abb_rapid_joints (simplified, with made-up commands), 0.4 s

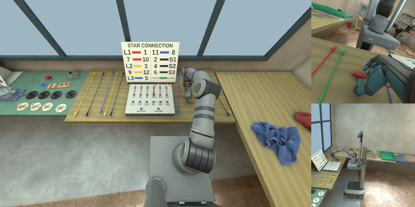R joints 18 64 21 60 -25 103 -145, 451 -107 18, -16 -41 -90, -92 38 0, 16, tips 14 19 90, 14 60 92, 5 36 62. Torso joints 525. Base. Head 0 57. Camera 10 158 664, 54 0 -84, 0 -100 0
MoveAbsJ [17.6,64.0,20.6,59.9,-24.9,103.2,-145.0], v10, fine, tool0;
g_MoveTo 16.3;
Set_thumb [14.1,19.0,90.2];
Set_index [14.1,59.6,91.6];
Set_middle [4.8,36.3,61.9];
Set_torso [525.5];
Set_base [0.0,0.0,0.0];
Set_head [-0.1,57.3];

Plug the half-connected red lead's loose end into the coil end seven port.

MoveAbsJ [19.9,63.4,20.9,64.9,-24.5,98.3,-145.7], v60, fine, tool0;
g_MoveTo 7.7;
Set_thumb [14.1,24.0,90.2];
Set_index [15.2,51.6,91.7];
Set_middle [4.7,36.3,62.0];
Set_head [-0.2,57.2];
